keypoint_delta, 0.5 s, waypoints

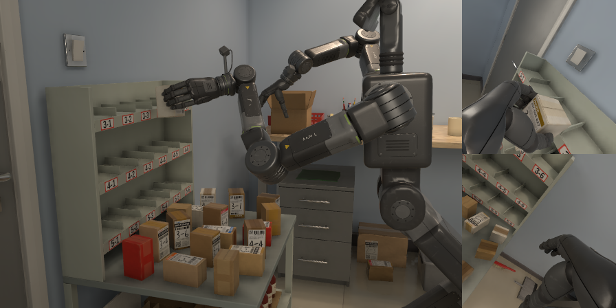R 151 168 1609, 0 100 0, -96 0 29, 96, tips 15 -12 123, 21 106 124, 4 106 125, -13 107 122, -28 104 102. L -176 74 1276, -87 35 35, 41 10 91, 52, tips 15 -12 124, 21 -79 125, 4 -79 125, -12 -79 122, -27 -82 110. Base. Camera 1237, 0 19 98, 100 1 0

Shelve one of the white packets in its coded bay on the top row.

R500500500501500500501501500 L486479493473470471499485492t501485498i500507499m500503499r500502500l500501500 B500501500
